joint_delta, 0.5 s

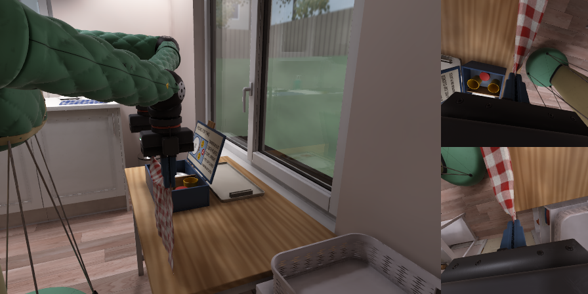R joints 92 80 -109 133 77 -77 -40, 519 -403 270, 1 0 -100, 100 8 1, 2. L joints 89 11 -105 119 81 -78 24, 497 -162 269, 1 0 -100, -100 -8 -1, 2. Torso joints 722. Base. Camera 447 -1022 531, 29 92 -28, 95 -30 0

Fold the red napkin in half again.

R474410492386503546482498 L477516481404491528395503 B500500500
